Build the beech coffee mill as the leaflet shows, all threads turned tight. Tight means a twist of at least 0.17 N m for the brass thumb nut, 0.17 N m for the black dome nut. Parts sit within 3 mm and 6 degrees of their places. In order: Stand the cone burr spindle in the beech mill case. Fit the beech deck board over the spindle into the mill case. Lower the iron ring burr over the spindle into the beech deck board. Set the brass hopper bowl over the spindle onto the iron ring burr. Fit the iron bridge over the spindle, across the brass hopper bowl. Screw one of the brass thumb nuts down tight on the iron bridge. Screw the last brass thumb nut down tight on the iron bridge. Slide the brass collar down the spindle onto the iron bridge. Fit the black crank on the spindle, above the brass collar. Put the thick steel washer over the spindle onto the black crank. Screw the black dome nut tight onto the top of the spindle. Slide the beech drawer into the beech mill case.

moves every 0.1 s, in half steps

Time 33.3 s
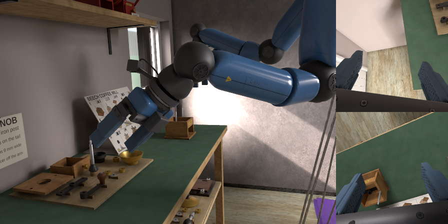C510 R532533585500600500449500414094e597499546 L466542399427567513549538578094e581517422

hold
R499500498501504502500
R497502500500508503500
R496502498499516506500
R493504498500526510500
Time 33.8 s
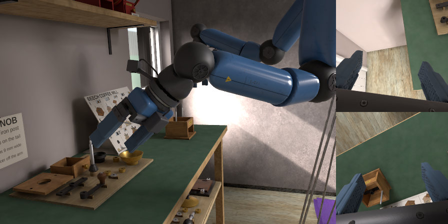C510 R531533585497600500441498420094e598500546 L466542399427567513549538578094e581517422

R492506496500532510500
R490504498499536511500
R489504496499536511500
R489504496499536511500
R489504496497536513500
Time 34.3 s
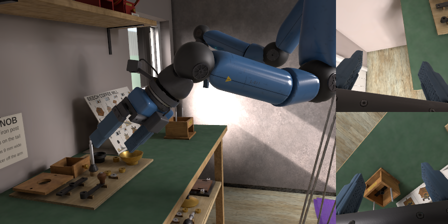C510 R528535584486599503418490444094e601502544 L466542399427567513549538578094e581517422

R491502495496534514500
R491502495495534512500
R492502496495536512500
R492500496495536512500
R491502495493534514500
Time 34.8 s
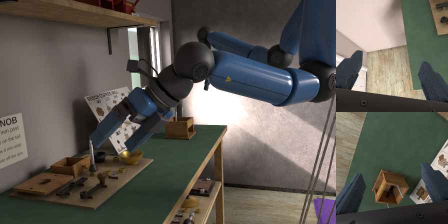C510 R526535583476597504406477476094e604505542 L466542399427567513549538578094e581517422

R491502495492534512500
R491500495492534512500
R492500494490534513500
R492500494489532512500
R492498496489532512500
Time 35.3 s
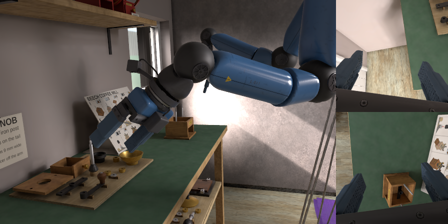C510 R523536581466594505407466509094e607507540 L466542399427567513549538578094e581517422

R493498495489534512500
R493498495487534513500
R492498494487532513500
R492498494487532513500
R494498492485532513500
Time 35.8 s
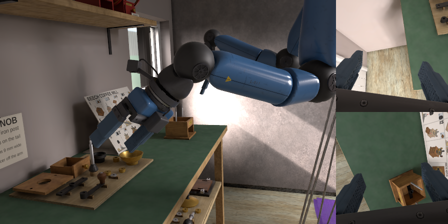C510 R521535580457590506420458542094e611509538 L466542399427567513549538578094e581517422

R495496494485532513500
R493496495485532513500
R495498494483530511500
R495496494482530512500
R495494494483530514500
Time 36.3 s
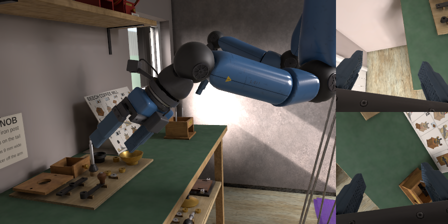C510 R519534578448585506442459571094e614511536 L466542399427567513549538578094e581517422

R495496494482530512500
R495496494480530511500
R495494494480530511500
R496494493480528514500
R498494494480528514500
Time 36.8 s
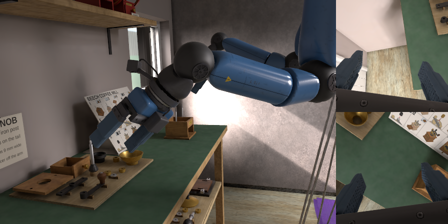C510 R518533576440580507469469590094e618512534 L466542399427567513549538578094e581517422

R498496494479528512500
R495494494478528511500
R498494494478528511500
R498494494479526512500
R498494494479524512500
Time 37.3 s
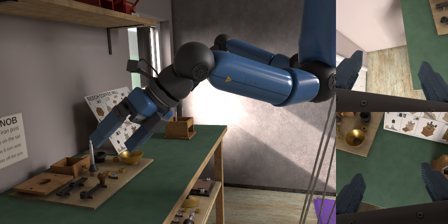C510 R517532575433574507497488599094e621514532 L466542399427567513549538578094e581517422

R498492494478524511500
R499494496482518510500
R500498497489512506500
R502498499494506502500
hold
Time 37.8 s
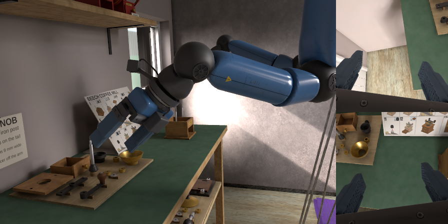C510 R517530574430571507510500599094e623514531 L466542399427567513549538578094e581517422

R500500500
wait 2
B501500497
B505501488
B511503476
R497502503 B516504465
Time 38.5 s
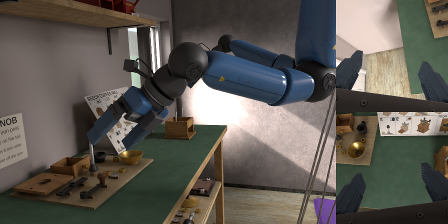C510 R520530578430571510514500599094e624514532 L463541406428567516552538577094e577517425

B520504455
L495502504 B524504445
B528505437
B530506432
B532506428
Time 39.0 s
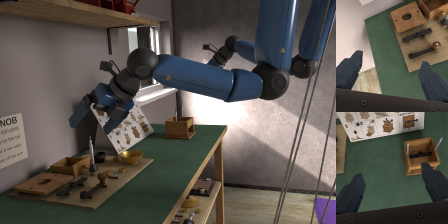C510 R534531606434571525535500594094e626514538 L441542450433567531568538563094e558517444

B533505425
B533505424
B532506425
B531506428
B529505434
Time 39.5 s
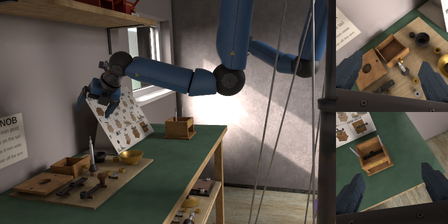C510 R563531637444571542560500580094e631514544 L429542514445568549583538541094e539517474

B526505441
B522504448
B518504458
B514503469
B509502480
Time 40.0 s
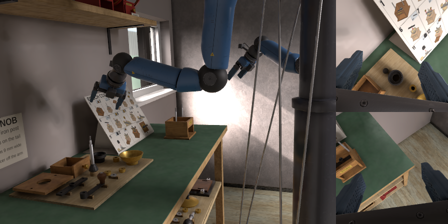C510 R585531651452571552574500568094e636514548 L431542555455568558589538526094e532517495

B503501491
hold
hold
hold
hold
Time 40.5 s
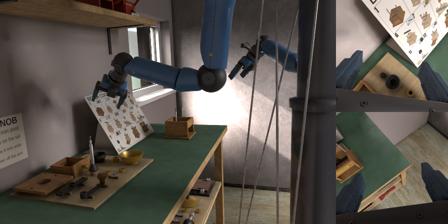C510 R587530651453571553575500566094e636514548 L432541557456567559589538524094e532517497

hold
hold
R500508500e500508500 L500508500e500508500
R500524497e500524500 L500524497e500524500
R500538497e500538500 L500538497e500538500
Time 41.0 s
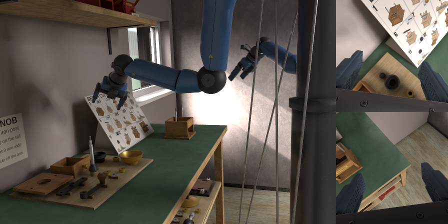C510 R587533652453571553575500566094e636517548 L432544558456567559589538524094e532519497

R500546500e502542499 L500546500e500542500
R500548500e500542497 L500550503e502542499
R500544500e502542499 L501544502e500540500
R500532500e500540503 L500530500e498540501
R500514500e498526504 L499512498e498528501
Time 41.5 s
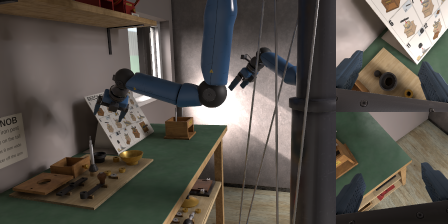C510 R587545652453571553575500566094e636528548 L432556558456567559589538524094e532531497

hold
hold
hold
hold
L497500471501494494500
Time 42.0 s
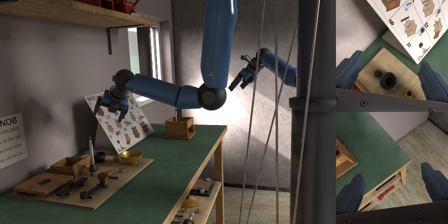C510 R587546652453571553575500566094e636529548 L432556557456567559589538524094e532532497

L493498438501486486460
L487494412505478481460
L484488399506474479460
L483486395508474478500
L483486395509474477500
